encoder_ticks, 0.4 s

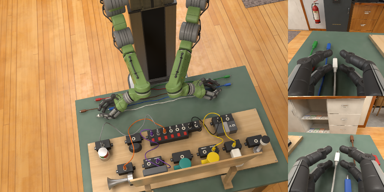R joints -8 -32 62 55 81 108 -30, 433 -379 34, 10 -90 -43, -99 -11 0, 15, tips 18 -15 147, 18 16 147, -18 16 146, -18 -16 146. L joints -29 -14 63 29 64 145 -34, 433 233 30, -2 91 -41, 100 2 0, 14, tips 18 15 147, 18 -15 147, -18 -16 147, -18 16 147. Torso joints 686. Base. Camera 1218 -197 1496, -49 3 -87, 19 98 -8
1960,1683,2759,2676,2967,3279,1707,15,18,-15,147,18,16,147,-18,16,146,-18,-16,146,1722,1892,2770,2378,2772,3697,1663,14,18,15,147,18,-15,147,-18,-16,147,-18,16,147,686,0,0,2048

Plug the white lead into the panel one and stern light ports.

1958,1705,2739,2654,2954,3279,1730,15,18,-15,147,18,15,147,-18,16,146,-18,-16,146,1715,1906,2755,2373,2775,3700,1669,15,18,15,147,18,-15,147,-18,-16,147,-18,16,147,686,0,0,2048
